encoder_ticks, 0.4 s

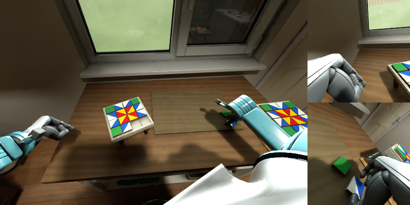R joints -22 39 27 119 10 -96 84, 273 -566 798, 0 2 -100, 0 -100 -2, 27, tips 16 18 107, 16 76 108, 7 44 74. L joints 81 57 -89 126 30 -53 108, 503 127 938, 13 -54 -83, -98 -18 -4, 0, tips 21 -44 80, 18 -47 124, 6 -43 74. Torso joints 283. Base. Head -28 47. Camera 148 -37 1337, 60 -32 -73, -47 -88 0
1797,2493,2361,3398,2162,951,3008,27,16,18,107,16,76,108,7,44,74,2964,2693,1030,3482,2393,1445,3281,0,21,-44,80,18,-47,124,6,-43,74,283,0,0,2048,1731,2584

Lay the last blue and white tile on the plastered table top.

1798,2487,2352,3388,2154,964,3010,20,17,21,107,17,69,108,7,44,74,2964,2692,1030,3482,2393,1445,3281,0,22,-45,81,18,-47,125,6,-43,74,283,0,0,2048,1729,2584
